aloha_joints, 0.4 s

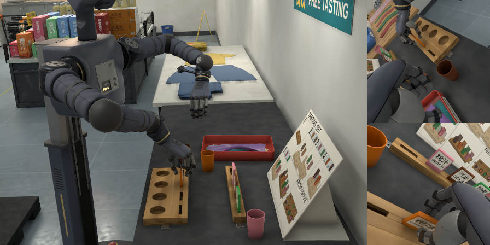R joints 83 31 -117 123 28 -68 96, 431 -55 75, -1 -1 -100, 96 28 -2, 24, tips 15 27 124, 23 66 126, 7 66 126, -10 40 66, -22 39 60. L joints 51 86 -62 124 111 -58 -54, 362 274 179, 0 0 -100, -14 99 0, 34, tips 15 -22 124, 21 -71 125, 4 -71 125, -12 -72 122, -28 -73 109. Torso joints 737. Base. Camera 1020 -1343 785, -38 86 -35, 92 39 -4
[0.897, 1.495, -1.089, 2.162, 1.941, -1.011, -0.949, 0.35, 0.015, -0.022, 0.124, 0.021, -0.071, 0.125, 0.004, -0.071, 0.125, -0.012, -0.072, 0.122, -0.028, -0.073, 0.109, 1.449, 0.549, -2.041, 2.151, 0.489, -1.189, 1.679, 0.25, 0.015, 0.027, 0.124, 0.023, 0.066, 0.126, 0.007, 0.066, 0.126, -0.010, 0.040, 0.066, -0.022, 0.039, 0.060, 0.737, 0.000, 0.000, 0.000]

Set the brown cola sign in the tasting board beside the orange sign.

[0.897, 1.495, -1.089, 2.162, 1.941, -1.011, -0.949, 0.35, 0.015, -0.023, 0.124, 0.021, -0.071, 0.125, 0.004, -0.071, 0.125, -0.012, -0.071, 0.122, -0.028, -0.074, 0.109, 1.460, 0.552, -2.033, 2.161, 0.504, -1.195, 1.673, 0.25, 0.015, 0.027, 0.124, 0.023, 0.066, 0.126, 0.007, 0.066, 0.126, -0.010, 0.041, 0.066, -0.022, 0.039, 0.060, 0.737, 0.000, 0.000, 0.000]
